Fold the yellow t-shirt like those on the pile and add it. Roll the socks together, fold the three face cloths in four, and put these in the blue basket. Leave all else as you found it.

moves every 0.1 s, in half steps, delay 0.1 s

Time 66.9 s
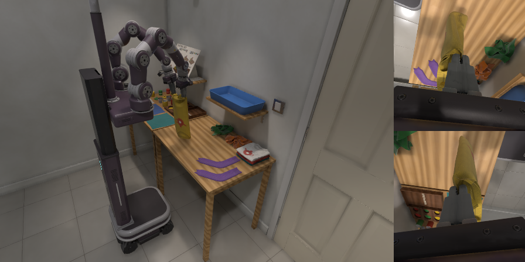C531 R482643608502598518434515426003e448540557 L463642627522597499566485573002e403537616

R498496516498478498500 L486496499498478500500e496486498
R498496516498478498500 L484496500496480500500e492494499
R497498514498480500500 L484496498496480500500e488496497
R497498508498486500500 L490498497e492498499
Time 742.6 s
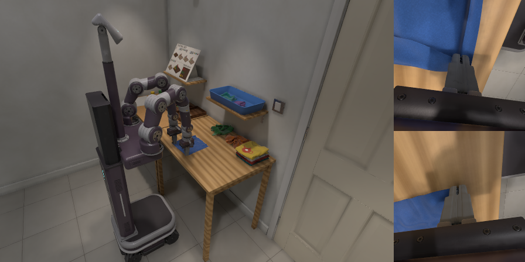C531 R487738566498600505415500447002e474614547 L464737602503600496416500446002e444612600

hold
R489500495500500500520 L489498495500500500520
R481500490500498500522 L483498492500502500522
R485500491 L485498493
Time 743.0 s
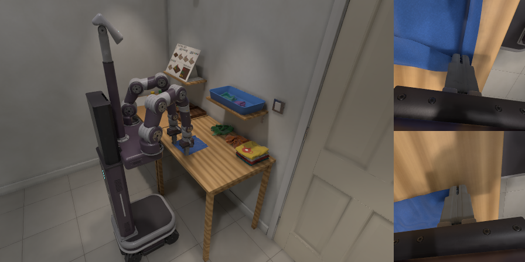C531 R486738566497600504416500447014e474614547 L463737602503600496416500446011e444612600

R489502495 L489498495
R487504491 L487500491
R479502486 L479500486
R472500483 L472498483
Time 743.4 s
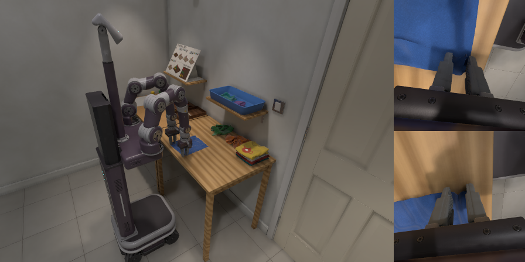C531 R483739564497600504416500446024e472614547 L460737601503600496416500446024e442612599

R470498481500500500503 L470496481500500498503
R474492482 L474492484
R483484488 L481486490500500500506
R493474495 L493476495
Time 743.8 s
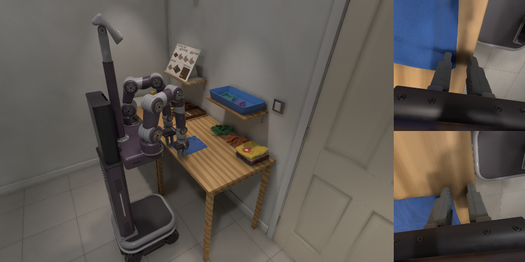C531 R478738561498600504416500446027e468613544 L455736597504600496416501446027e437611596

R504466500500500500510 L506468499498500500518
R520454504 L519462506496500498500
R537448506498500500508 L533456513496500498518
R557454510 L554460521496500498500
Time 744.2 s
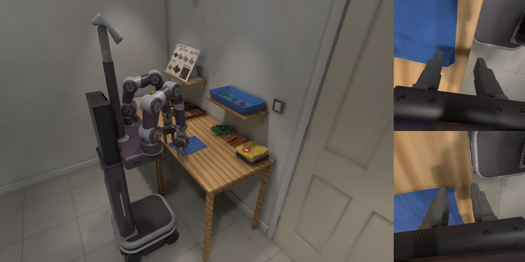C531 R479731560498600505416501446037e468606542 L456729597504600494416501447051e435605596

R576466515498500500506 L573472527496500498514
R580480518498500498500 L581486530496500498500
R576490521498500498505 L579496530496500496508
R571498525 L575508531
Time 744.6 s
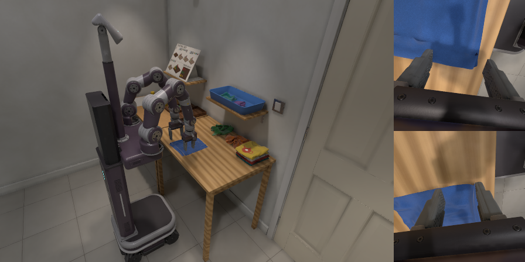C531 R494723564497600504416500446051e473603540 L470723603505599491416500446083e439603600

R563502526 L569518527498500496503
R546504520 L554520519498500496500
R529504511 L535516513498500496500
R513502505 L515508505
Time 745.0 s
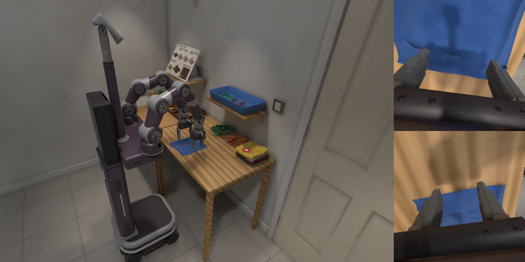C531 R507724569497600503416499446056e480607542 L485726609506599489415499447094e446611604

R502498502500500498503 L502502500
hold
hold
hold
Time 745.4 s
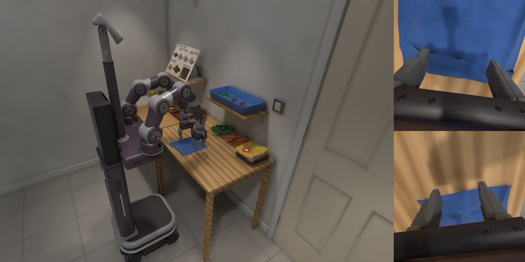C531 R509724569498600503416500446059e481608543 L487728609508599488416500446094e447612605

hold
R496504504 L496506502
R493512511 L495516507
R490524519 L493530509502500502500
R488530525502502500500 L493540509
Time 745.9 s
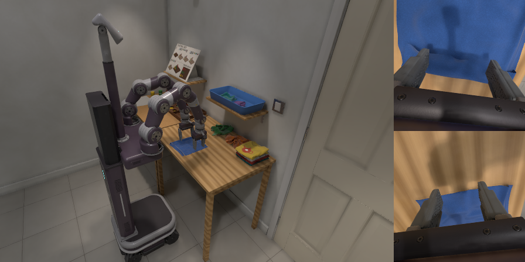C531 R509725571498600503416500446059e481609544 L487729610508599488415500447094e448614605

R490526521 L495534507502500500500
R493516513 L496520502
R495506507 L496508498
hold
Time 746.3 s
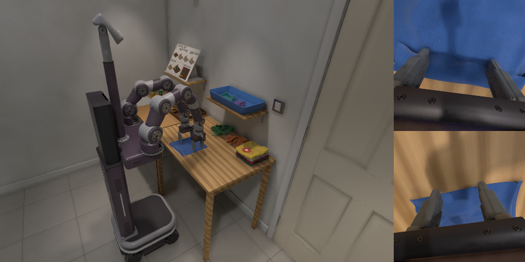C531 R507731575498600503415500447059e482614548 L486737612507599489415500447094e450619607

hold
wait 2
L500500500
hold
L498502498
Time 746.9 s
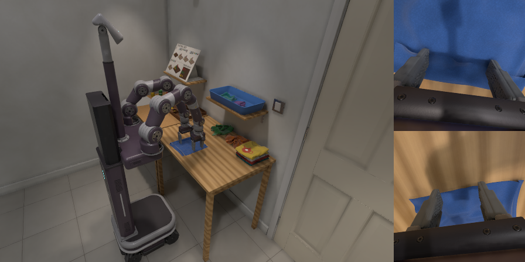C531 R507731575498600503415500447059e482614548 L486737611507599489416500447094e451619607

L498502498
hold
L498500500
L494502505
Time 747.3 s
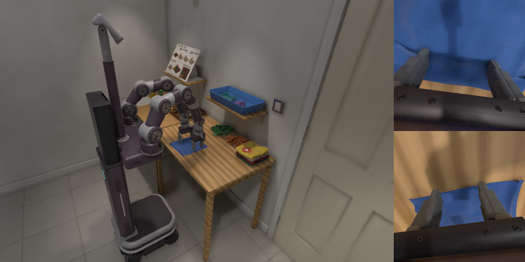C531 R507731575498600503415500447059e482614548 L486738611507599489416500447094e451620607

L491502511
L491500513
L489500513
L489502513
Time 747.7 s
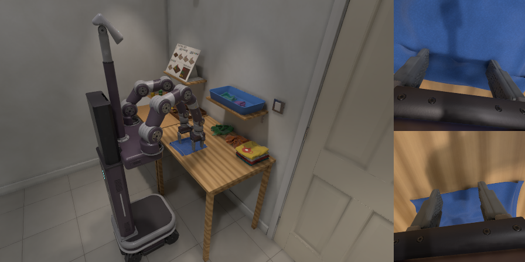C531 R507731575498600503415500447059e482614548 L485738613507599489415500447094e450620608

L489502513
L489504513
L489504513
L489504513
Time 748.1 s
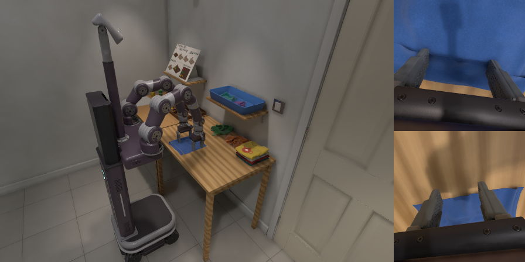C531 R507731575498600503415500447059e482614548 L483738616507599489416500446094e449620610

L487504515
L487504515
L487504513
L487504513
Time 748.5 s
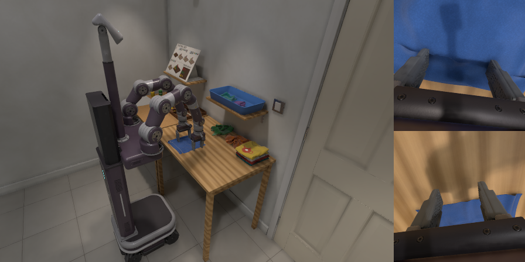C531 R507731575498600503415500447059e482614548 L481738620507599489416500446094e448620613

L487504513
L489504513
L489504513
L487504513
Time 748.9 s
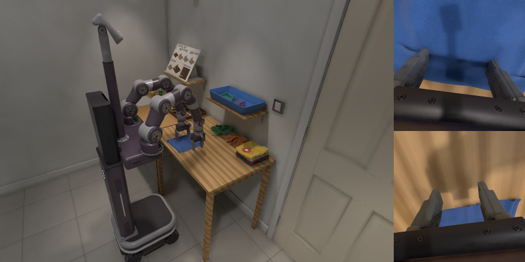C531 R507731575498600503415500447059e482614548 L479738623507599489415500447094e447620615

L487504513
hold
hold
hold
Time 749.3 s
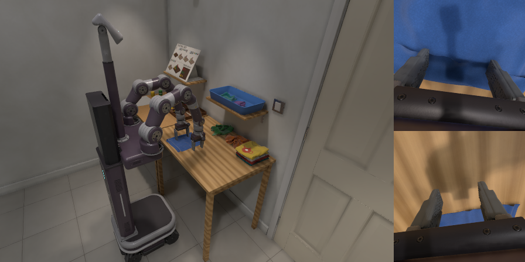C531 R507731575498600503415500447059e482614548 L478738625507599489415500447094e446620616

R491500509 L498502500
R482500522 L498502500496500498500
R471502535 L498502500492498497500
R462504546 L498500500491498495500
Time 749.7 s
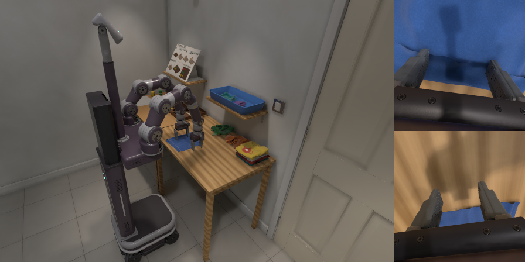C531 R505731577498600503415500447059e481614550 L478738625507599488416500447094e445620617

R461508548502498502500 L496500500489500493500
R464512542 L498500500487500493500
R471520535 L498498498485500493500
R477524530 L500498498485500491500
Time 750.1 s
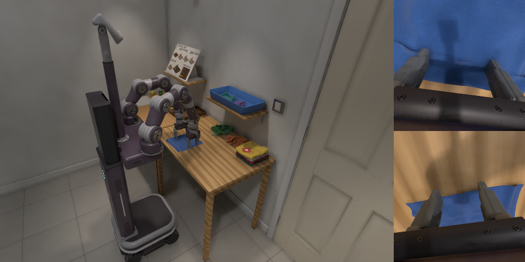C531 R497734587498600503416500446059e476617556 L477738626512597481416500446094e443621620

R484524520 L500498498487500491500
R489518509 L498498498491500493500
R496508502
R498502500 L500500498498500500500
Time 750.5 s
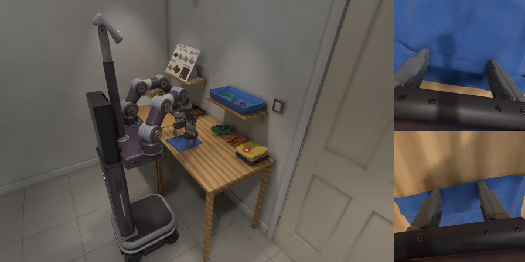C531 R494739592497600504416500446059e475621560 L477738626518594472416500446094e440622623

hold
hold
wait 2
R500498498
R502498496
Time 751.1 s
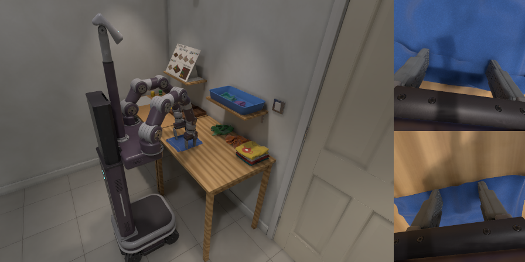C531 R494739593497600504416500446059e475622560 L477738626518594472416500446094e440622623

hold
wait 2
R498500500
R498504500
R500508498
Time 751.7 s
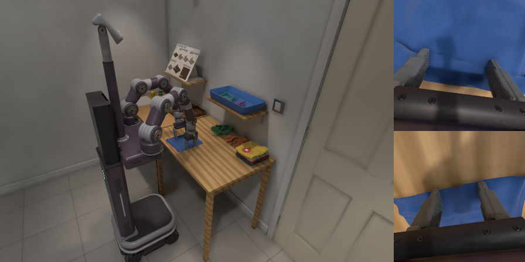C531 R494739592497600504416500446059e475622560 L477738626518594472416500446094e440622623

R500508498500500500497
R500510498
hold
R500508498
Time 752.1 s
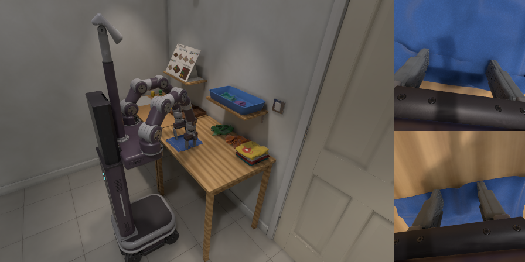C531 R494740592497600503416499446057e476623561 L477738626518594472416500446094e440623623

hold
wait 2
R500506498502500500503
hold
hold
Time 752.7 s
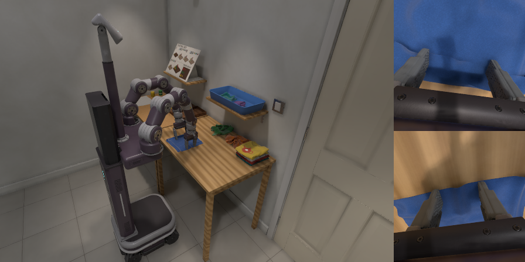C531 R494740592497600504416499446060e476623561 L477738626518594472416500446094e440623623

R498508498502500500497
L498500502
L495500507
L491500511
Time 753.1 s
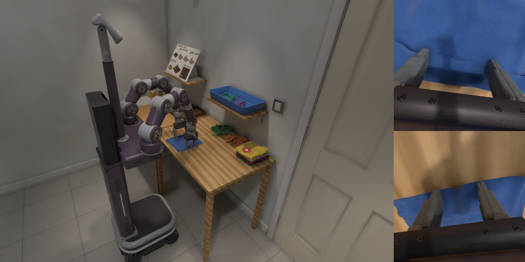C531 R494740592497600504416499446057e476623561 L477738626518594472416500446094e440623623

L491502513
L491504513
L491504513
L489504513
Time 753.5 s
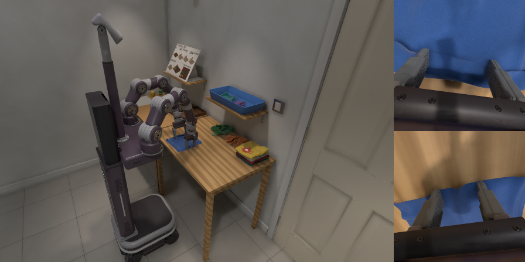C531 R494740592497600504416499446057e476623561 L475738629518594471416500446094e439623625

L489506513
L489506513
L489506513
L489506513
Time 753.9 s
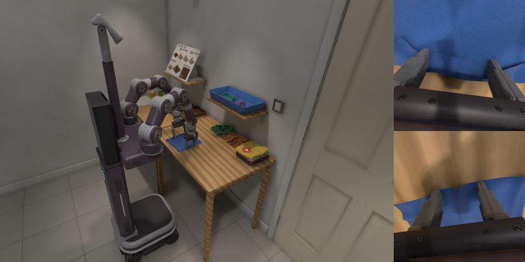C531 R494740592497600504416499446057e476623561 L474738632518594471416500446094e438623627

L487506515
L487506515
R500508498500500498503 L489506513
L491506509
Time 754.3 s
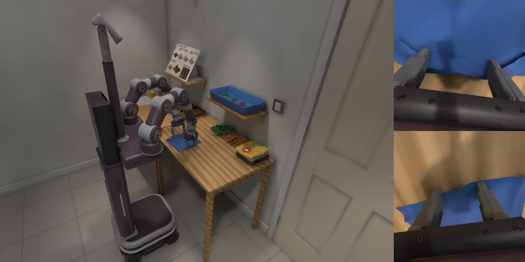C531 R494740592497600504416499446057e476623561 L472738635519594471416500446094e436623629

R498508496502500500497
R498506496502500500500
R500508498
R500508498
hold
